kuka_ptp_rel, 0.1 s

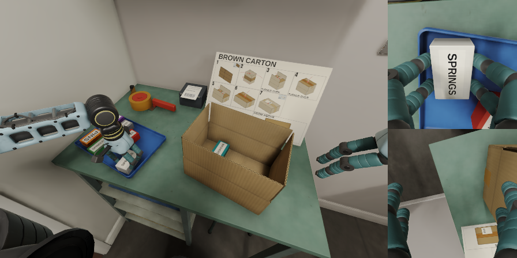R joints 93 62 -61 124 110 -115 -10, 353 -229 239, 0 0 -100, 23 97 0, 112, tips 18 -66 131, 19 66 131, -19 66 131, -19 -66 131. L joints 90 90 -99 127 85 -83 -56, 357 348 33, 0 0 -100, 6 100 0, 40, tips 19 28 130, 19 -29 131, -19 -28 131, -19 28 131. Torso joints 661. Base. Head 18 46. Camera 129 26 513, 66 22 -72, 31 -95 0

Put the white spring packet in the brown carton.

L: PTP_REL {A1 1.60, A2 0.04, A3 2.23, A4 0.30, A5 2.32, A6 -3.04, A7 0.15}
L: GRIP(25.3)
